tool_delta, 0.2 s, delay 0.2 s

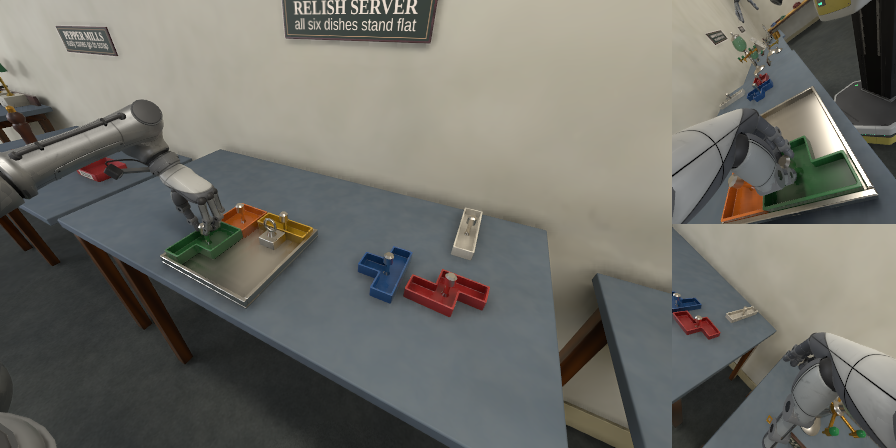R 485 173 118, 0 100 0, 26 0 97, 104, tips 9 -10 133, 25 112 135, 7 113 135, -11 113 131. L -319 405 540, 1 100 -2, -96 1 29, 13, tips 16 -35 134, 26 -64 135, 7 -64 135, -11 -59 131. Base. Head 15 36. Camera 472, 0 59 81, 100 0 0

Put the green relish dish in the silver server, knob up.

R500500500500500500500 L501500504500500500487t500486495i498509497m500505498r500499500 B500500500
